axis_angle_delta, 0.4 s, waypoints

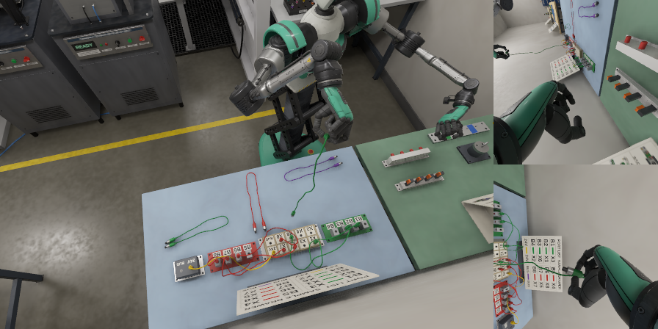R 467 -447 1422, 18 -65 -74, 97 25 1, 3, tips 18 35 106, 19 60 108, 6 45 62, -10 43 56, -22 42 50. L 658 178 1090, 79 -34 -51, 40 91 1, 15, tips 17 -26 106, 17 -68 108, 6 -43 74, -10 -40 66, -21 -39 59. Base. Camera 676 -826 2021, -40 25 -88, 58 81 -3

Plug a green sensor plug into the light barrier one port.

right position: 0.0 -0.2 -0.1; rotation: 0.98 -0.08 0.17 0.1; gripper: 0.0; thumb: 0.1 0.5 -0.2; index: 0.1 -0.5 -0.2; middle: 0.0 0.0 0.0; ring: 0.0 0.0 0.0; little: 0.0 0.0 0.0
left position: 0.0 -0.2 0.0; rotation: 0.96 0.17 0.21 0.1; gripper: 1.5; thumb: 0.0 0.1 0.0; index: 0.0 0.0 0.0; middle: 0.0 0.0 0.0; ring: 0.0 0.0 0.0; little: 0.0 0.0 -0.1
base: -1.0 3.7 3.1
